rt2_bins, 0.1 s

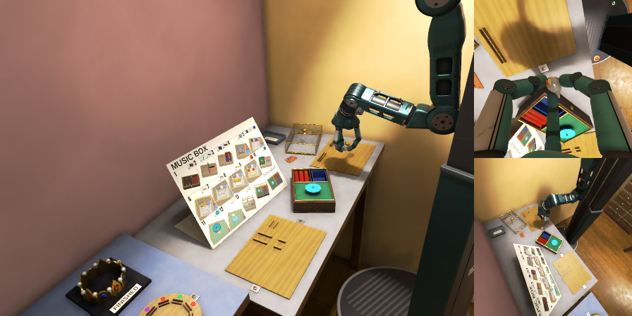R 321 44 115, 0 -1 -100, -90 44 0, 19, tips 0 -18 152, 16 9 152, -15 8 152. Base. Camera -433 956 734, 76 -44 -48, -54 -83 -10

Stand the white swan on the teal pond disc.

0 123 146 127 128 129 134 247 128 128 128 128 128 128 128 128 128 128 128 128
